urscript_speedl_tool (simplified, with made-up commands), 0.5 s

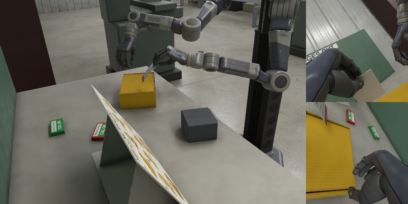R -148 440 1292, 0 100 0, -47 0 -88, 29, tips 15 27 123, 21 69 125, 4 74 125, -13 72 121, -27 74 109. L -7 378 1110, -84 51 17, 50 86 -10, 0, tips 15 -41 123, 21 -53 125, 4 -51 125, -12 -49 121, -28 -50 109. Base. Camera 1380, -3 46 89, 100 6 0

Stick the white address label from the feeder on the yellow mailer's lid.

right: speedl(in_tool([-0.002, 0.000, -0.001, 0.00, 0.00, -0.01]), a=5)
right: rq_move(167)
right: set_thumb([0.000, -0.012, 0.004])
right: set_index([0.000, 0.004, 0.002])
right: set_middle([0.000, -0.003, 0.000])
right: set_ring([0.000, 0.000, 0.000])
right: set_little([0.000, 0.000, 0.000])
left: speedl(in_tool([0.092, -0.043, 0.125, 0.01, 0.02, 0.01]), a=5)
left: rq_move(255)
left: set_thumb([0.000, 0.002, 0.002])
left: set_index([0.000, 0.000, 0.000])
left: set_middle([0.000, 0.003, -0.002])
left: set_ring([0.000, 0.000, 0.000])
left: set_little([0.000, 0.000, 0.000])
set_base([0.000, 0.000, 0.000])
